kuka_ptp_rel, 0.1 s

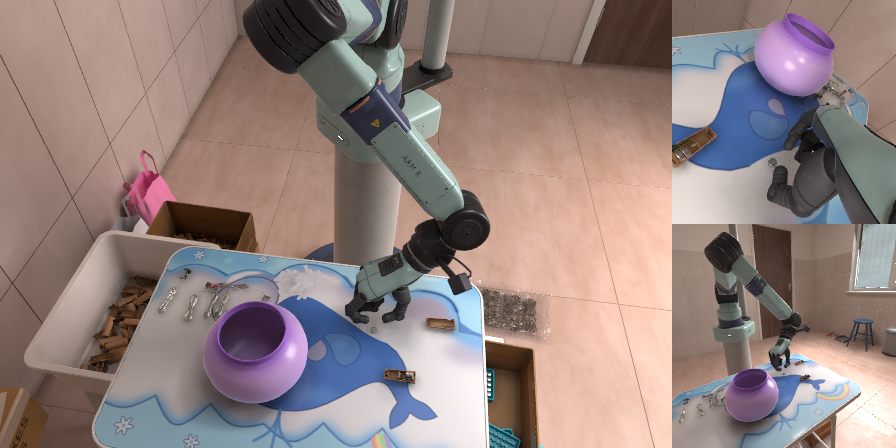R joints -34 67 46 107 -99 81 169, 300 384 20, 16 9 -98, 87 -48 10, 10, tips 18 29 107, 18 65 108, 7 43 74, -9 40 66, -21 39 59. Camera 649 739 802, -40 -54 -74, -81 59 1

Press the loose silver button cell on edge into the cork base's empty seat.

PTP_REL {A1 2.23, A2 -0.50, A3 -0.94, A4 3.16, A5 -7.92, A6 -3.62, A7 1.49}
GRIP(10.4)
